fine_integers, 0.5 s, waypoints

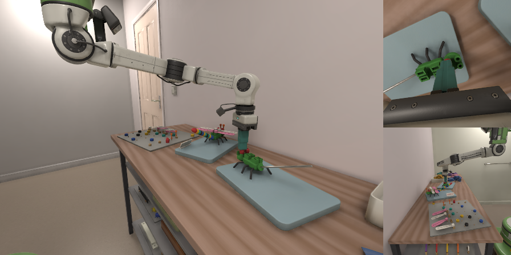R 805 -340 105, 0 0 -100, 38 93 0, 0. Base. Camera 306 -750 325, 54 81 -23, 83 -55 -1
80459,-33961,10465,-6068,-30793,-41,0,0,0,0

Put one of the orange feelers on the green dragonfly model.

80491,-33665,12195,-6059,-30835,2,8,-2,1,1
